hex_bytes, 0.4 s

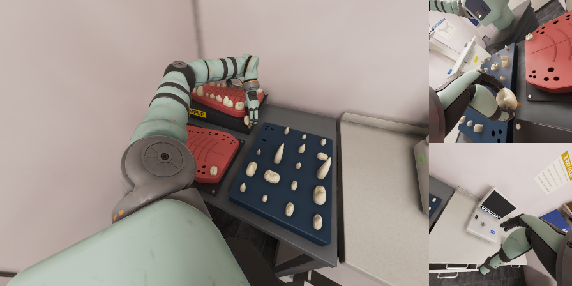R 435 -22 -19, 0 100 0, 85 0 52, 81, tips 13 -10 103, 18 89 104, 3 90 105. L 125 386 509, 0 100 1, -20 -1 98, 44, tips 13 -10 104, 20 -67 105, 5 -67 105. Base. Head 58 44. Camera 468, -4 71 70, 100 5 0

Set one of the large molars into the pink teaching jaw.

8008008008008008000008008008008008008008008008009D47CD81B8007FEBA8A18800800800800800800800800800800800800800800
